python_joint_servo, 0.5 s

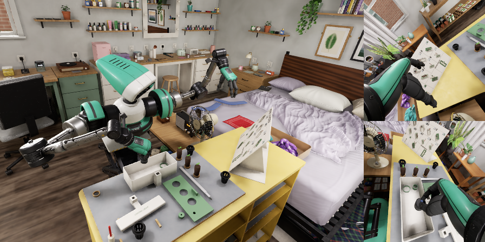R joints 101 62 -64 124 112 -70 12, 408 -77 969, -26 17 -95, 54 84 0, 0, tips 15 37 123, 16 56 125, 7 44 65, -10 42 58, -21 41 53. L joints 34 93 42 98 97 -112 11, 369 469 1167, 0 0 -100, -100 0 0, 96, tips 15 12 123, 24 -105 124, 6 -106 125, -10 -40 66, -21 -39 59. Torso joints 135. Base. Camera 1116 -424 1583, -69 54 -48, 59 80 6
right.servo_j([1.760, 1.082, -1.115, 2.164, 1.946, -1.227, 0.214])
right.gripper.move(0.000)
right.move_thumb(0.015, 0.037, 0.123)
right.move_index(0.016, 0.056, 0.125)
right.move_middle(0.007, 0.044, 0.065)
right.move_ring(-0.010, 0.042, 0.058)
right.move_little(-0.021, 0.041, 0.053)
left.servo_j([0.594, 1.627, 0.725, 1.708, 1.685, -1.954, 0.188])
left.gripper.move(0.096)
left.move_thumb(0.015, 0.012, 0.123)
left.move_index(0.024, -0.105, 0.124)
left.move_middle(0.006, -0.106, 0.125)
left.move_ring(-0.010, -0.040, 0.066)
left.move_little(-0.021, -0.039, 0.059)
torso.move(0.135)
base.move(0.000, 0.000, 0.000)

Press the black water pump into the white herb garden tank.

right.servo_j([1.815, 0.803, -1.260, 2.263, 1.544, -1.116, 0.783])
right.move_thumb(0.016, 0.047, 0.121)
right.move_index(0.018, 0.048, 0.122)
right.move_middle(0.007, 0.045, 0.063)
right.move_ring(-0.011, 0.043, 0.055)
right.move_little(-0.022, 0.042, 0.052)
left.servo_j([0.593, 1.621, 0.724, 1.713, 1.682, -1.955, 0.190])
left.move_index(0.023, -0.106, 0.124)
left.move_little(-0.021, -0.039, 0.060)
torso.move(0.137)
